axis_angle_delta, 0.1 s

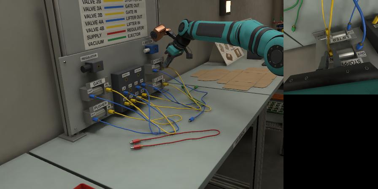R 1020 116 171, 51 33 -79, -55 84 0, 14. Camera -236 702 472, 90 -31 -31, -35 -93 -7

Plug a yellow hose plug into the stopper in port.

position: 0.1 0.1 0.0; rotation: -0.04 -1.00 0.00 0.4; gripper: 2.9
